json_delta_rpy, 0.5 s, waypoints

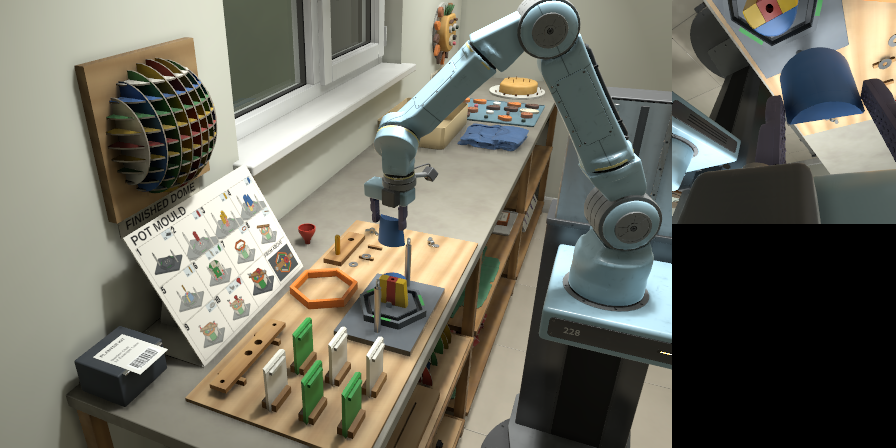R 175 -417 219, -6 3 -100, -24 -97 -2, 57. Base. Camera 1232 -65 784, -80 -38 -45, -42 91 -2

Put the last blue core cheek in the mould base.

{"arm": {"position": {"x": 58.1, "y": 27.0, "z": -75.7}, "rotation": {"roll": -1.9, "pitch": -2.6, "yaw": 12.9}, "grip": 0.65}, "base": {"forward": -0.1, "left": 0.0, "turn_left": 0.0}}
